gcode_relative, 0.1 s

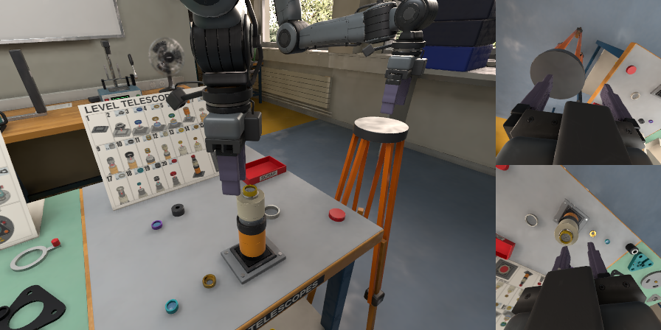R 390 -323 1049, 0 0 -100, 53 -85 0, 36. L 487 184 1078, 0 0 -100, 0 -100 0, 94. Base. Camera 654 -563 1272, -61 63 -48, 74 68 -4

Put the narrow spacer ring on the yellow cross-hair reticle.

T1 G91 G1 X-3.7 Y-16.4 Z-6.9 A0.0 B0.0 C3.1 S38.7
